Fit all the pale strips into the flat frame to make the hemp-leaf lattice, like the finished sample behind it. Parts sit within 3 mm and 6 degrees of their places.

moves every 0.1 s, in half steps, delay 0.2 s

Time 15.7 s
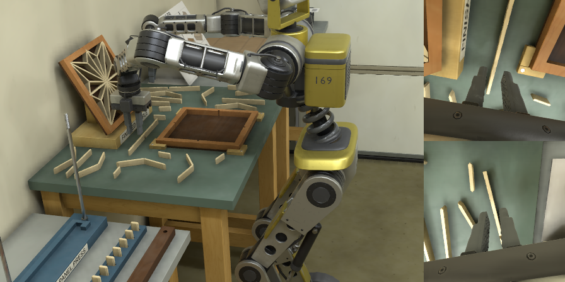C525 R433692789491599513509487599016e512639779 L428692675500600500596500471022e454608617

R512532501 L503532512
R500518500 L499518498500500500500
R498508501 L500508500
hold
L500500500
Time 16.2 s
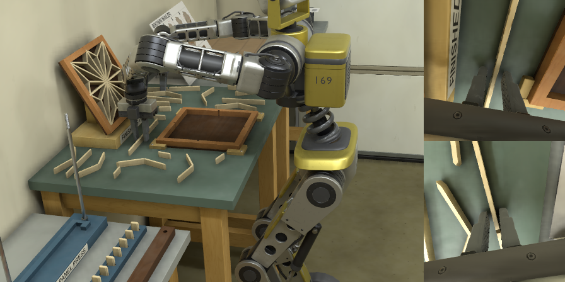C525 R440700789491599513509488599016e517642782 L430700682500600500596500471022e453613622

R500500500500500500484 L499498498500500500478
hold
R500500500 L500500500
hold
hold
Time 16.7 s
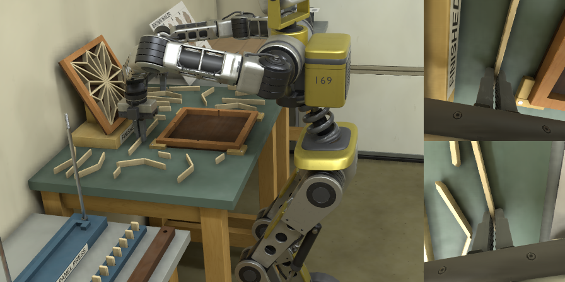C525 R440700789491599513509488599005e517642782 L430700682500600500596500471005e453613622

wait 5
R500478500 L500480500
R500456500 L500458500
R500444500 L500444500
R500446500 L500446500
R500466500 L500466500
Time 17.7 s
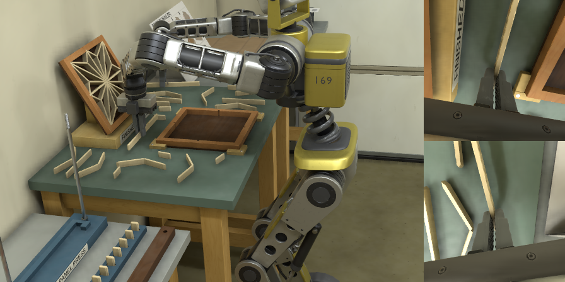C525 R439694789491599513509488599005e517640782 L430694682500600500596500471005e454610621

L500488500
hold
hold
R509484481500492500500 L499494498
R519470454500482500500 L498490496500502500500
R533472420501468502500 L497486493
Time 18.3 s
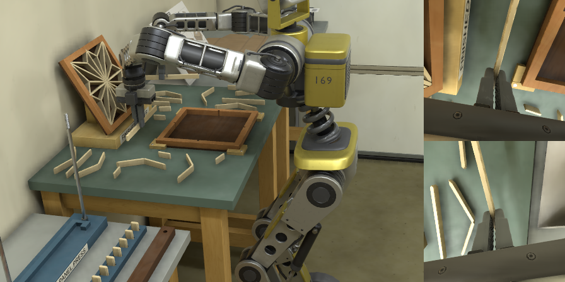C525 R440688788491599513509488599005e517637783 L430688682500600500596500471005e455606620

R542484392498456501500 L493486490
R549492378498452501500 L486486484
R551496373500450500500 L481488478500502500500
R551500373500450500500 L479490472500504500500
R549502373498450501500 L477490468
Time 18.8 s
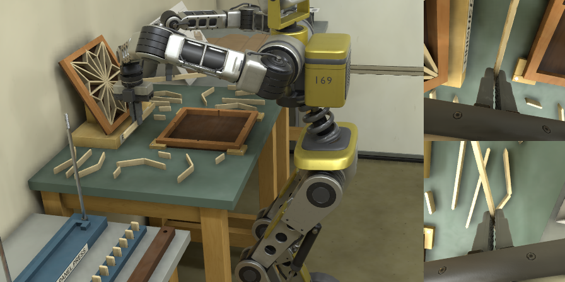C525 R450683762485598509473487595005e524637787 L427685679500600500595500470005e455605616

R549502373498450501500 L474492466500502500500
R550500371500450500500e465502480 L474494466500504500500
R550500371499450498500e452500471 L477496468
R551500373497450499500e446502462 L482498473500502500500
R551502373498450501500 L484498479
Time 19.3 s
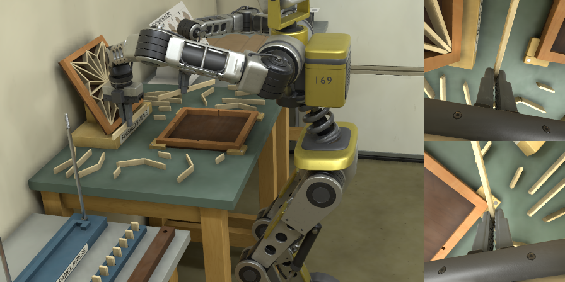C525 R464683727481598502433486573005e516638782 L421682670500600500594500467005e455606610

R550506375498452501500 L486498484498502501500
R548522385498456501500 L490500487
R542538401498460501500 L493500488
R526544436498474501500 L493500490
R510540474 L495500493
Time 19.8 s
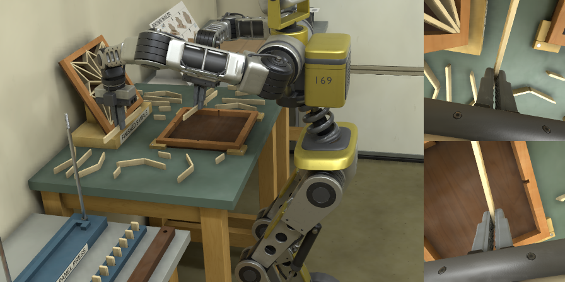C525 R477686694482598493408486536005e500642767 L417682665500600499594500466005e455606607

R502522495 L497500497500502500500
R500506500500500500500
hold
hold
R504500498502500499500
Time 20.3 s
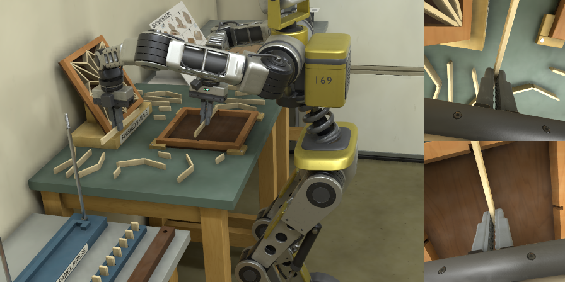C525 R480693688483598491405486529005e499645765 L416682663500600499594500465005e455606607

R507500495
R505504496
R502506499
R502506499498500501500
hold
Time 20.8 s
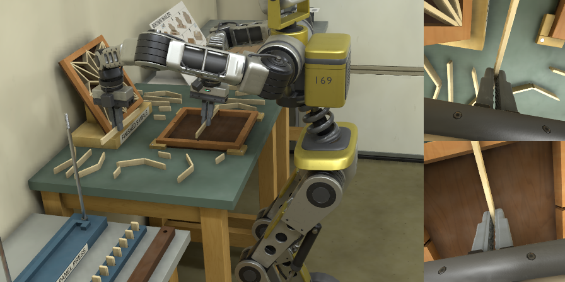C525 R480693688483598492405486529005e498646764 L416682663500600499594500465005e455606607

R502502499498502501500
R502502499497504499500
R502502499496502491500
R499502503494500485500
R501502506496500491500
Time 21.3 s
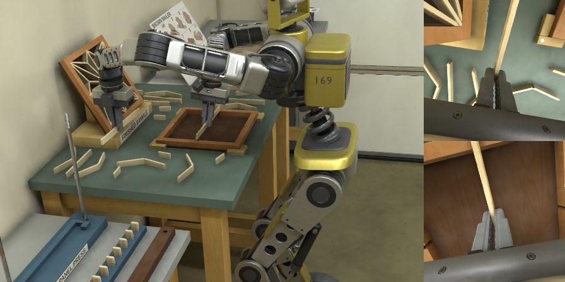C525 R481694688485598490405489530005e499646764 L416682663500600499594500465005e455606607

R501502508501500497500
R502504505504500498500
R502504504505500498500
R503504501505498498500
R504502500504496498500
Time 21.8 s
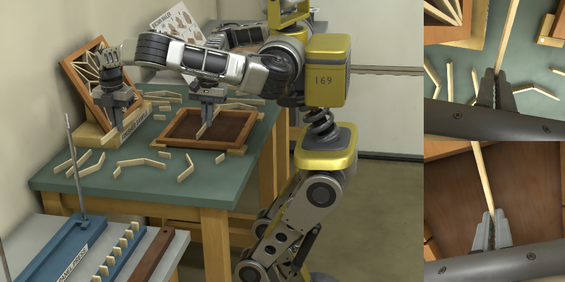C525 R481695688490599490405494529005e500647765 L416682663500600499594500465005e455606607

R504502500
R504504500501498497500
R502506499501500493500
R497508499500500489500
R497512499500500491500
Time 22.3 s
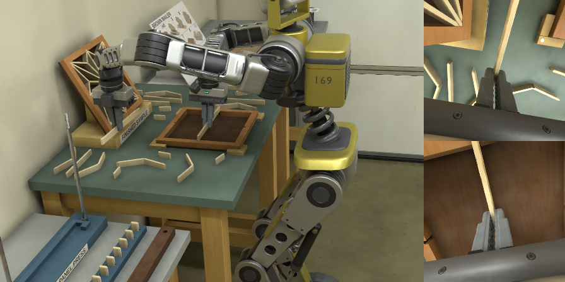C525 R481695688492599490404495528005e499647764 L416682664500600499594500465005e455606607

R497510499500500496500
R500508500499500498500
R500508500
R500510500
R500510500
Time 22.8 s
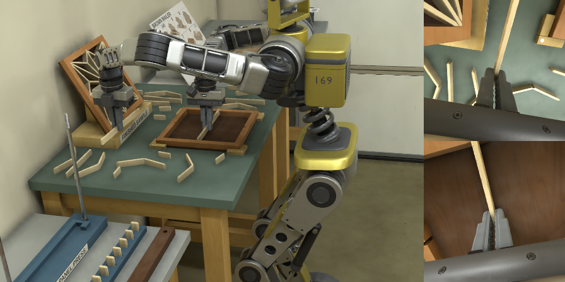C525 R481698688497599490404500528005e499648764 L416682663500600499594500465005e455606607

hold
hold
hold
R500500500498500501510
R500502500498500501508
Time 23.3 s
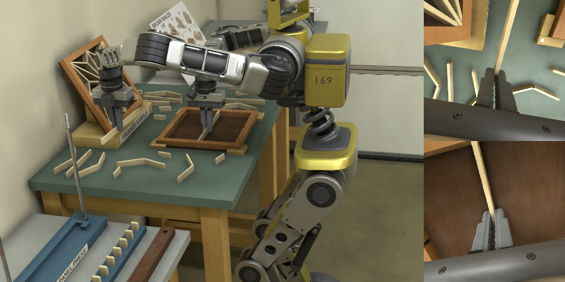C525 R481699688497600491404500528005e499649763 L416682663500600499594500465005e455606607

hold
hold
R500486500 L511500506500508500500
R500462500 L533500516499522498500
R507448521500516500500 L560500528498540496500
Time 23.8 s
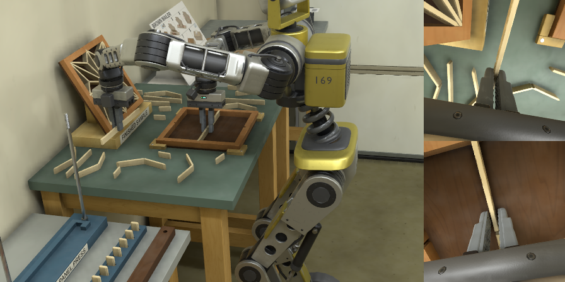C525 R481698688497599490404500528013e500649764 L417682664500600499593500463005e455606607

R522448560502544499500 L586500541496558495500
R536462591503568497509 L601500551496570495500
R542484606505580496500 L608500553494576496500
R546500613507584495500 L607502549494576496500e506484548
R546504615504584494500 L605502550493574499500
